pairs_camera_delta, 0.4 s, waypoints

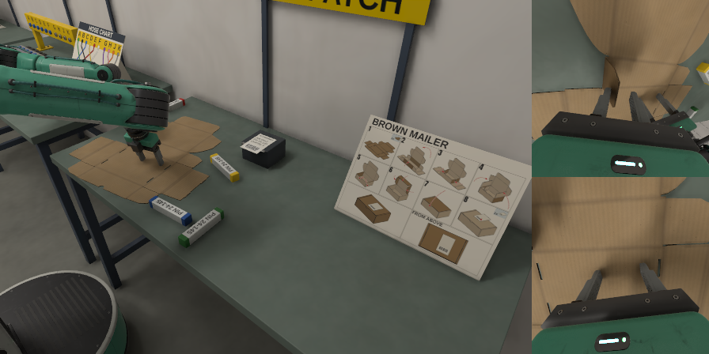R -416 -63 1344, 9 67 74, 92 22 -32, 71. L -509 -191 1418, 31 89 33, 79 -5 -61, 35. Base. Camera 758, -1 -81 -59

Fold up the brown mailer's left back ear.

R: position x=+1 y=+8 z=+6 rotation rx=+0.0 ry=+0.1 rz=+0.1 grip=+1 | L: position x=+42 y=+46 z=+4 rotation rx=-4.4 ry=+3.8 rz=-4.8 grip=-1 | base forward=+0 left=+0 turn_left=+0.0
